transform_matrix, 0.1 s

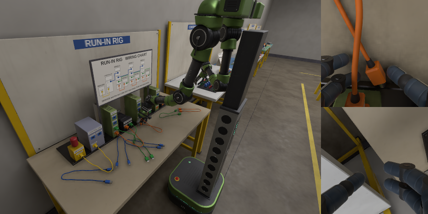R 346 -448 244, 41 8 -91, 41 87 26, 23, tips 0 -21 146, 12 20 147, -12 19 146. L 521 240 19, 21 -1 -98, 1 100 -1, 39, tips 0 24 145, 12 -39 146, -12 -24 147. Base. Camera -258 1066 843, 50 -71 -50, -80 -60 5
right matrix: -0.813 0.409 0.414 0.346 0.479 0.874 0.079 -0.448 -0.329 0.263 -0.907 0.244; gripper: 0.023; thumb: 0.000 -0.021 0.146; index: 0.012 0.020 0.147; middle: -0.012 0.019 0.146
left matrix: -0.978 0.006 0.208 0.521 0.005 1.000 -0.009 0.240 -0.208 -0.008 -0.978 0.019; gripper: 0.039; thumb: 0.000 0.024 0.145; index: 0.012 -0.039 0.146; middle: -0.012 -0.024 0.147
base: 0.000 0.000 0.000

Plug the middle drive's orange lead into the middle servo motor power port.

right matrix: -0.813 0.409 0.414 0.346 0.479 0.874 0.079 -0.448 -0.330 0.263 -0.907 0.244; middle: -0.012 0.020 0.146
left matrix: -0.978 0.007 0.207 0.520 0.007 1.000 -0.001 0.241 -0.207 0.000 -0.978 0.017; gripper: 0.032; thumb: 0.000 0.019 0.145; index: 0.012 -0.038 0.147; middle: -0.012 -0.019 0.147
